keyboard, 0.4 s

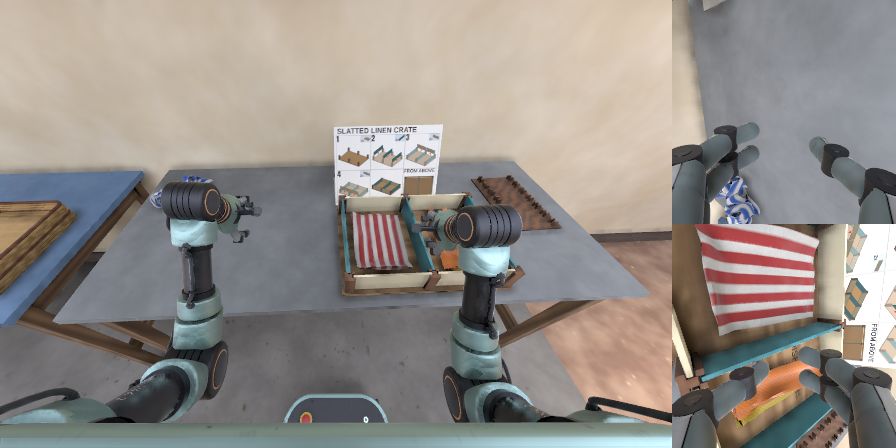R 248 463 385, 1 80 60, 1 -60 80, 26, tips 0 -22 146, 12 21 147, -12 21 147. L -253 463 427, 0 83 56, 0 56 -83, 44, tips 0 31 146, 12 -30 146, -12 -30 146. Base. Head 0 48. Camera 649, 0 74 67, 100 0 0

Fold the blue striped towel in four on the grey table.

B 66 100 -1.2
